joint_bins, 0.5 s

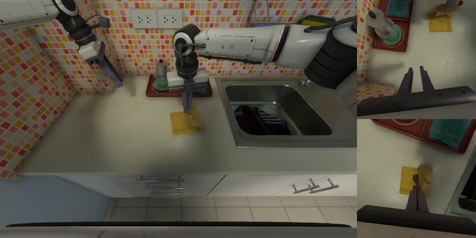R joints 99 10 -102 72 -79 85 -128, 519 -35 85, 1 -5 -100, 15 -99 5, 2. L joints 110 32 -118 54 126 -79 121, 619 255 150, 6 -24 -97, -96 -27 0, 24. Torso joints 406. Base. Head 0 50. Camera 147 0 470, 64 0 -77, 0 -100 0

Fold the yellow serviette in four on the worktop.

125 104 118 116 120 135 141 6 128 128 128 128 128 128 128 48 128 128 128 128 128 128
